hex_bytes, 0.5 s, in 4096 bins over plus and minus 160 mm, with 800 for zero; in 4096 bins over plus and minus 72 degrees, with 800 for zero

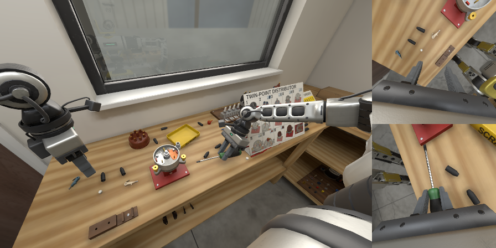R 164 452 355, -40 88 -24, -25 15 96, 26. L -266 283 193, 0 100 -1, 76 0 -65, 56. Base. Head -27 38. Camera 506, 0 61 79, 100 0 0

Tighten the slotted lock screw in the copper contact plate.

9317F2771844868A43D9DCE397F5F27FE8078CC7ED800800800800800
